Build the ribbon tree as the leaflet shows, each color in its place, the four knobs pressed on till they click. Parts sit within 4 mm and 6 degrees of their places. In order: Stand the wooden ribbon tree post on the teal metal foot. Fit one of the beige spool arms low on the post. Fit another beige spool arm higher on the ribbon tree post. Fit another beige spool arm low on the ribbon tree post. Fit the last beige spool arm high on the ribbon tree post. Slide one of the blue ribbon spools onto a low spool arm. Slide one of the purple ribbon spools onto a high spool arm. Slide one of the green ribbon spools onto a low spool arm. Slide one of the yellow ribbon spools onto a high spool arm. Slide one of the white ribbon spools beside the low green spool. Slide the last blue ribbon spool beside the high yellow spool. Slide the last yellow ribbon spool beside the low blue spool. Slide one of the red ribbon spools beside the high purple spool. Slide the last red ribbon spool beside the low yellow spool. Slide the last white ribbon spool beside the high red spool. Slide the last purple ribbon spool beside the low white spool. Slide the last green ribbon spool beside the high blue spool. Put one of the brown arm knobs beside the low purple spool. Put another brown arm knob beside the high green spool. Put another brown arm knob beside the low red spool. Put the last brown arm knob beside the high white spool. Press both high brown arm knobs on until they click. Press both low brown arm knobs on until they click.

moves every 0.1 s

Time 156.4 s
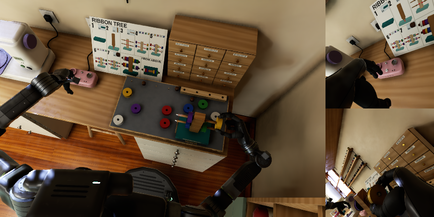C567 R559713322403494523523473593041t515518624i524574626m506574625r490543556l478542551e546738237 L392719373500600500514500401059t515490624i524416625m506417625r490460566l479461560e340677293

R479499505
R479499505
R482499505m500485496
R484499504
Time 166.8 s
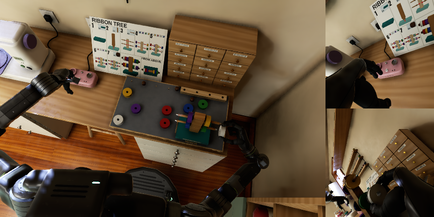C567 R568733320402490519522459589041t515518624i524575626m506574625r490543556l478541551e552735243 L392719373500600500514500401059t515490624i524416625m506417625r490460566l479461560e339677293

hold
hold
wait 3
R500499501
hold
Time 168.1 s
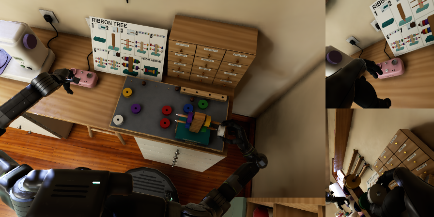C567 R567733320402489519522459588041t516518624i524575626m506574625r490543556l478541551e551735244 L392719373500600500514500401059t515490624i524416625m506417625r490460566l479461560e339677293

R494499501
R494499501
R494500501
R494500501
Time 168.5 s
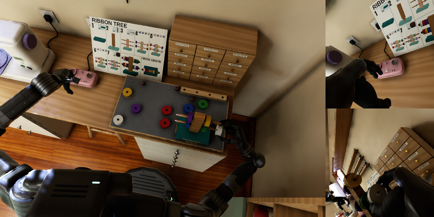C567 R564733321402489519522459588041t516518624i523575626m505574625r490543556l478541551e549736243 L392719373500600500514500401059t515490624i524416625m506417625r490460566l479461560e339677293

R494500501
R494499502
R494499502500501499500
R495499502
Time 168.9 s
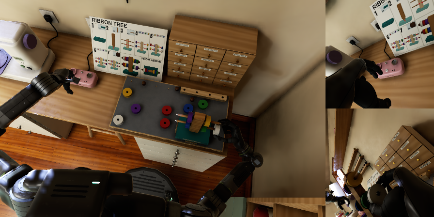C567 R562733321402489519522459588041t516518624i523575626m505574625r490543556l478541551e547737243 L392719373500600500514500401059t515490624i524416625m506417625r490460566l479461560e339677293

R494499501
R494499501t501529492m500487496
R494499501
R495499501
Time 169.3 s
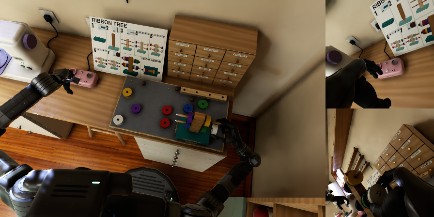C567 R560733322403490520522459588041t515518624i523575626m505574625r490543556l478541551e545738242 L392719373500600500514500401059t515490624i524416625m506417625r490460566l479461560e339677293

R494499501
R494500502499500500500
R494500502
R494499501
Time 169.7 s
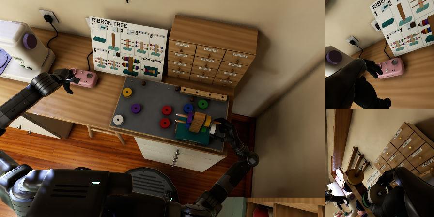C567 R557733323403490520522459589041t515518624i523575626m505574625r490543556l478541551e544738242 L392719373500600500514500401059t515490624i524416625m506417625r490460566l479461560e339677293

R494499501
R494499501500499499500
R495499502
R495499502
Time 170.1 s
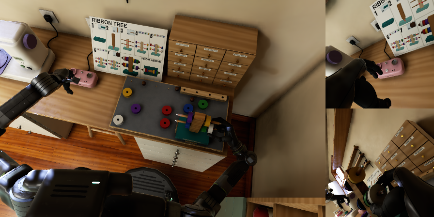C567 R555733323402491519521459589041t515518624i523575626m505574625r490543556l478541551e542739241 L392719373500600500514500401059t515490624i524416625m506417625r490460566l479461560e339677293

R495499501
R495500501
R496500501
hold
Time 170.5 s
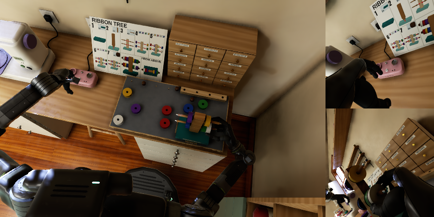C567 R553733324402491519521459589041t515518624i523575626m505574625r490543556l478541551e541739241 L392719373500600500514500401059t515490624i524416625m506417625r490460566l479461560e339677293

hold
hold
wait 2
Rt501522495i499488498m500490498
Rt500508499i500496499m500497499
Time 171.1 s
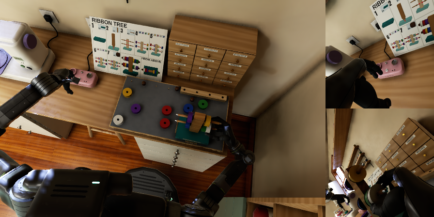C567 R553733324402491519521459589042t515518624i524575626m505574625r490543556l478541551e541739241 L392719373500600500514500401059t515490624i524416625m506417625r490460566l479461560e339677293

Rt500499500i500501500m500501500
Rt500499500i500501500
Rt500499500i500502500m500502500
Rt500498500i500502500m500502500
Rt501495500i500505500m500506500r500499501l500499501
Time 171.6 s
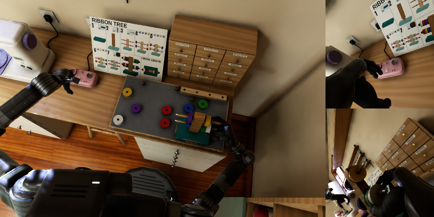C567 R553733324402491519521459589047t514515624i524578626m505577625r490543556l478541551e541739241 L392719373500600500514500401059t515490624i524416625m506417625r490460566l479461560e339677293

Rt501493500i500506500m500507500r500500503l500499504
Rt500495500m501505500r500499504l500499503
Rt500498500r500497505l501499506
R502499499r500498506
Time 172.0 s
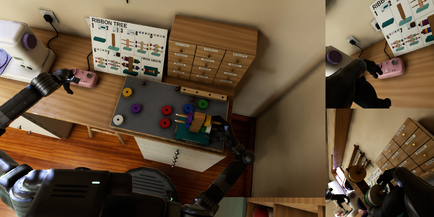C567 R553733324402491519521459589059t515509624i524583626m506583625r490542560l478540555e541739241 L392719373500600500514500401059t515490624i524416625m506417625r490460566l479461560e339677293

R513499496t500501500r500500504
R526499493r500501503l500500502
R537500492r500500502
R537500492501499498500 L501499500
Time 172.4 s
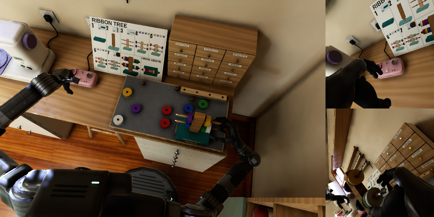C567 R560733322402491519521459589058t515510624i524583626m506583625r490541565l479540559e546737242 L392719373500600500514500401059t515490624i524416625m506417625r490460566l479461560e339677293

R527499497505496493500
R514497502508492489500
R504496507510490486500
R499497509511489485500
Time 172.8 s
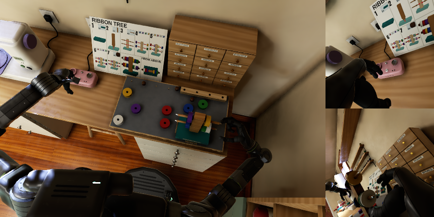C567 R568733322401501510508450586058t515510624i524583626m506583625r490541566l479540559e557731249 L392719373500600500514500401059t515490624i524416625m506417625r490460566l479461560e340677293

R498497511511489484500e524478524
R497497512511489484500e524476522
R496497511510489484500e522476520
R494498512510489484500e517477521
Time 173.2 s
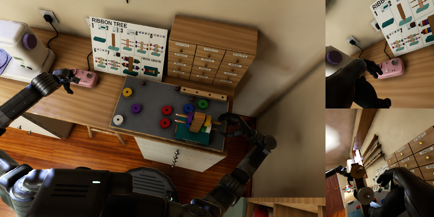C567 R566733326402521498485438577058t515510624i524583626m506583625r490541566l479540559e566722258 L392719373500600500514500401059t515490624i524416625m506417625r490460566l479461560e340677293

R493498512510489484500e514478522
R492498512510489484500e512478521
R491498512510489484500e508480520
R491499513510490484500
